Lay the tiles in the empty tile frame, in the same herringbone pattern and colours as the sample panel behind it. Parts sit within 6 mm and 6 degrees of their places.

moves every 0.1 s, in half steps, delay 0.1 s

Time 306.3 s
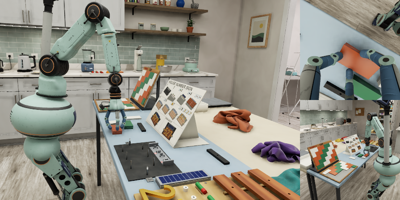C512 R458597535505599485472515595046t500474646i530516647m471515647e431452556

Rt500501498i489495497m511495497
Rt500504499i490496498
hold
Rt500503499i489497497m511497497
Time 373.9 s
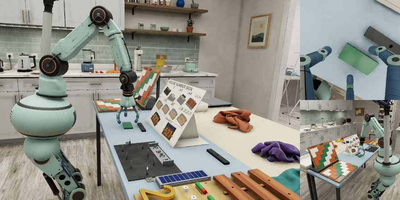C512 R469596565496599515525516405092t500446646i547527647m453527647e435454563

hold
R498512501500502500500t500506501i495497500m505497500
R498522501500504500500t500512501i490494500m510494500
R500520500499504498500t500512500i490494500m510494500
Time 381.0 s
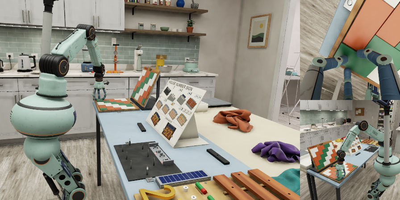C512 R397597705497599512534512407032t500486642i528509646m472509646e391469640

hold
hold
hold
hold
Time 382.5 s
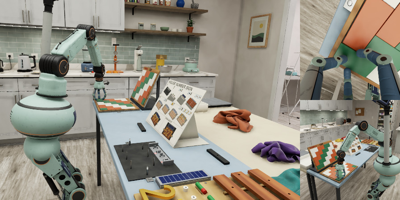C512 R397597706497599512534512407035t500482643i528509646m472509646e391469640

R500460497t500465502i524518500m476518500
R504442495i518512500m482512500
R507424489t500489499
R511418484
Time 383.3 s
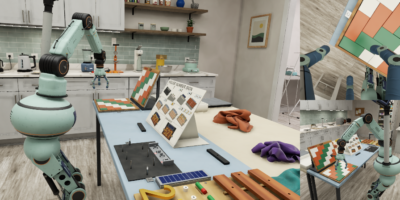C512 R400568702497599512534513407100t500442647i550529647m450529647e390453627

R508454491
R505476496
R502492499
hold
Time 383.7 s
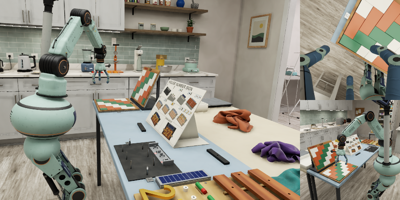C512 R401560700497599512534512407100t500442647i550529647m450529647e389448621

hold
hold
hold
hold
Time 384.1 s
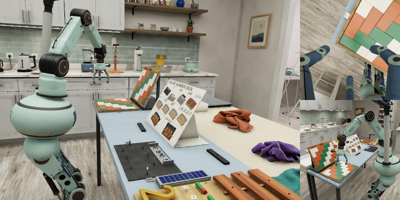C512 R401560700497599512534512407100t500442647i550529647m450529647e389448621

hold
hold
hold
hold
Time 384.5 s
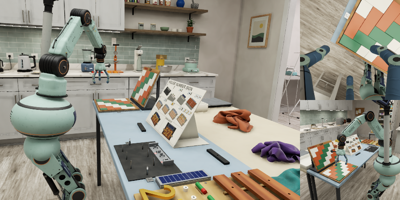C512 R401560700497599512534512407100t500442647i550529647m450529647e389448621

done
